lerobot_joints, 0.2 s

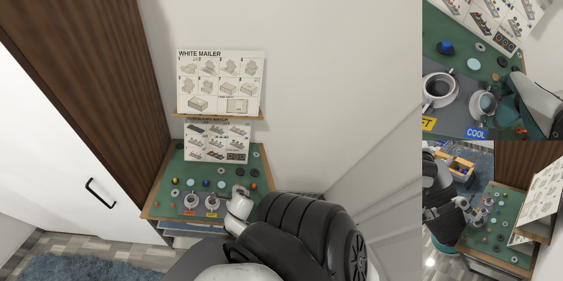R joints -40 17 126 -23 -73 74, 206 -364 60, 0 0 -100, 54 -84 0, 39, tips 15 10 124, 15 84 125, 6 44 74, -10 41 66, -22 39 59. Torso joints 444. Base. Head -43 42. Camera 50 -61 754, 55 -50 -67, -68 -73 0
{"j1.pos": -39.7, "j2.pos": 16.9, "j3.pos": 126.1, "j4.pos": -22.7, "j5.pos": -72.7, "j6.pos": 74.5, "grip.pos": 40, "thumb_x.pos": 14.9, "thumb_y.pos": 10.0, "thumb_z.pos": 124.3, "index_x.pos": 14.8, "index_y.pos": 83.7, "index_z.pos": 125.2, "middle_x.pos": 6.2, "middle_y.pos": 43.9, "middle_z.pos": 73.8, "ring_x.pos": -10.2, "ring_y.pos": 40.6, "ring_z.pos": 66.0, "little_x.pos": -21.7, "little_y.pos": 38.6, "little_z.pos": 59.3, "t1.pos": 444.0, "forward.pos": 0.0, "left.pos": 0.0, "turn_left.pos": 0.0, "pan.pos": -42.9, "tilt.pos": 41.9}

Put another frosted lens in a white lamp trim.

{"j1.pos": -39.5, "j2.pos": 20.6, "j3.pos": 127.7, "j4.pos": -19.5, "j5.pos": -73.1, "j6.pos": 73.0, "grip.pos": 42, "thumb_x.pos": 14.9, "thumb_y.pos": 8.6, "thumb_z.pos": 124.2, "index_x.pos": 14.8, "index_y.pos": 84.7, "index_z.pos": 125.2, "middle_x.pos": 6.2, "middle_y.pos": 43.9, "middle_z.pos": 73.9, "ring_x.pos": -10.3, "ring_y.pos": 40.5, "ring_z.pos": 66.2, "little_x.pos": -21.4, "little_y.pos": 38.6, "little_z.pos": 59.4, "t1.pos": 444.1, "forward.pos": -0.2, "left.pos": 0.1, "turn_left.pos": 0.0, "pan.pos": -42.8, "tilt.pos": 41.9}
